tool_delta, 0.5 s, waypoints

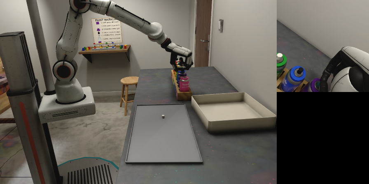R 243 374 1261, 10 99 0, 99 -10 -7, 0, tips 24 58 152, 28 72 153, 9 62 91, -14 58 81, -31 58 73. Base. Camera 517, -2 36 93, 100 6 0

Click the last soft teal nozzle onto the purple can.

R495498489502499500509t501487503i498517504m499500514r500499511l500497510 B500500500
